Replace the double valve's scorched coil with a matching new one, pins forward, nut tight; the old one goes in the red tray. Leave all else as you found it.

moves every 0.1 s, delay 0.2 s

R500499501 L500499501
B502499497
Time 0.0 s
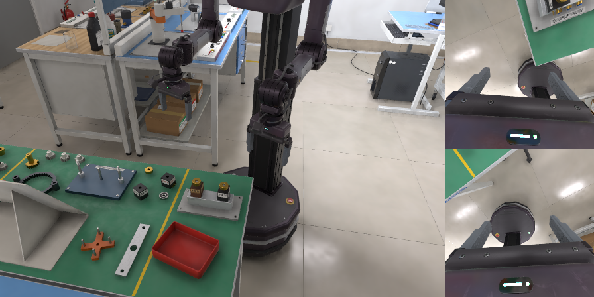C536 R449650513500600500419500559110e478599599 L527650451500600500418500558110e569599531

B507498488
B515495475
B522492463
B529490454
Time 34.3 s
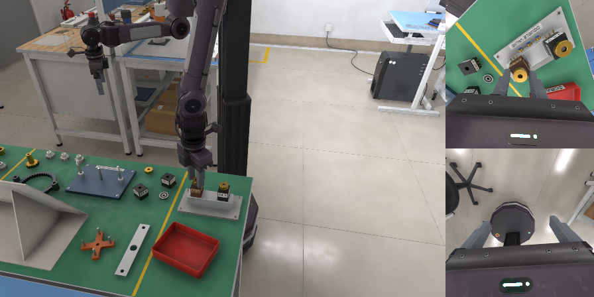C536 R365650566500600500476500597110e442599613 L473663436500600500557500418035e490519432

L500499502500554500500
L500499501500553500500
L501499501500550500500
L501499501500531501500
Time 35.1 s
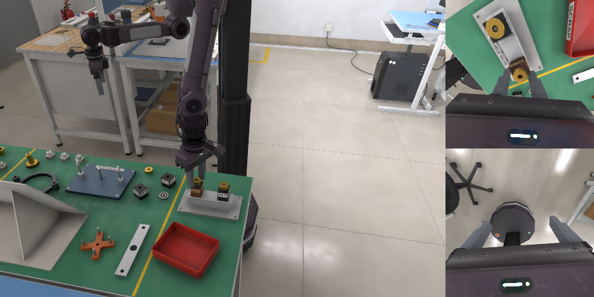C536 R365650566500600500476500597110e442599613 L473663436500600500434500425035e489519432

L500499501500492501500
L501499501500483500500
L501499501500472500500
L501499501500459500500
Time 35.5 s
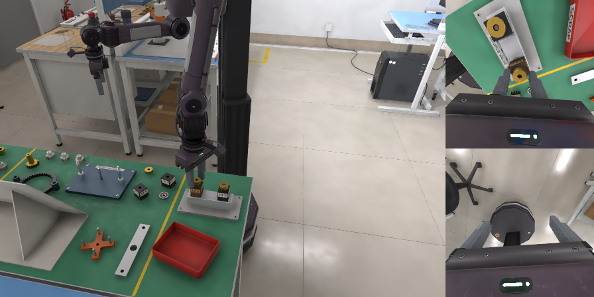C536 R365650566500600500476500597110e442599613 L473663436500600500439500421031e489519432

L501499501500450500500
L501499501500447500500
L501499502500446500500
L501499502500446500500
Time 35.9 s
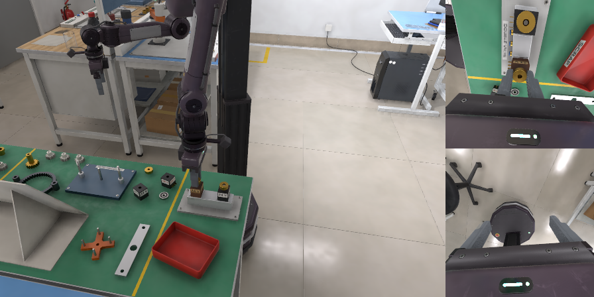C536 R365650566500600500476500597110e442599613 L473663435500600500503500400025e489519432

L501499502500446500500
L501499502500446500500
L501499502500446500500
L500499502500446500500
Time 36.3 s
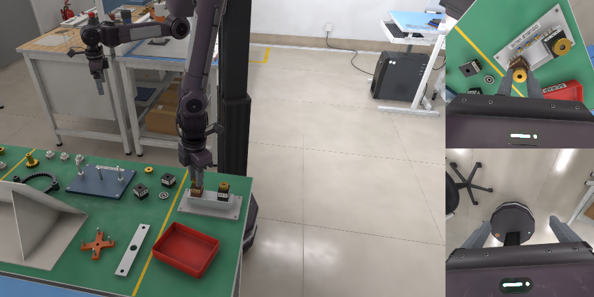C536 R365650566500600500476500597110e442599613 L473663435500600500569500428025e489519432

L500499502500446500500
L500499502500446500500
L500499502500446500500
L500499502500446500500
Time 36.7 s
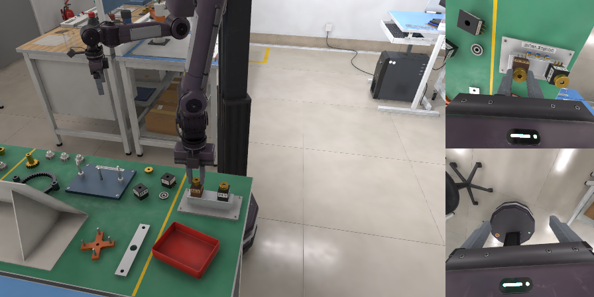C536 R365650566500600500476500597110e443599613 L473663435500600500600500503025e490519432

L500499502500446500500e505502501
L500499502500446500500
L500499502500446500500
L500499502500445501500
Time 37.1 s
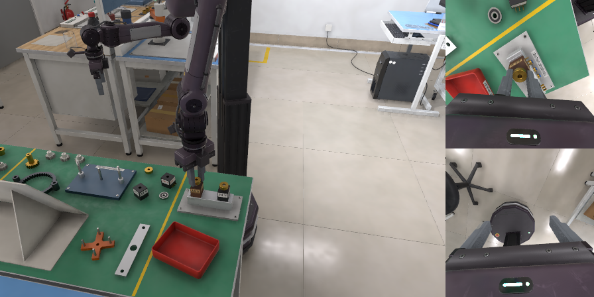C536 R365650566500600500476500597110e443599613 L473663435500600500565500576025e491519432

L500498502500446501500
L500498501500446500500
L500498501501446500500
L500498501500446501500
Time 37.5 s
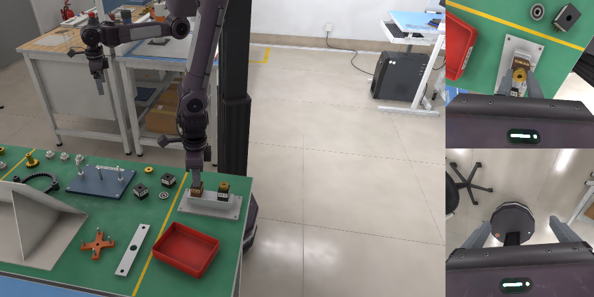C536 R365650566500600500476500597110e442599613 L473662436500600500477500597025e492519432

L500498501500446500500
L500498501500446500500
L500498501500450500500
L501498501500469500500
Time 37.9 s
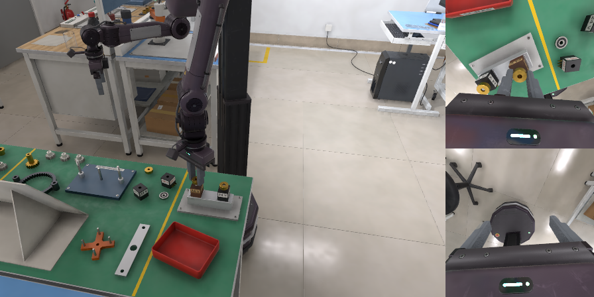C536 R365650566500600500476500597110e442599613 L473662436500600500418500557025e492519432

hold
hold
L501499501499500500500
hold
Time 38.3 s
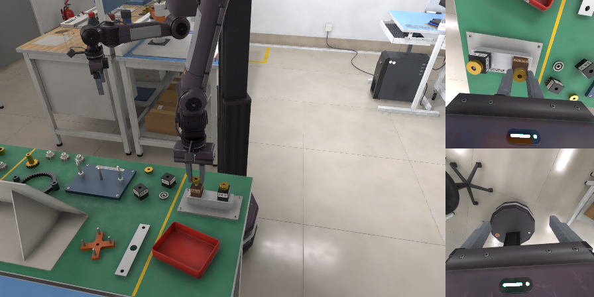C536 R365650566500600500476500597110e442599613 L473662436500600501401500513025e492519432

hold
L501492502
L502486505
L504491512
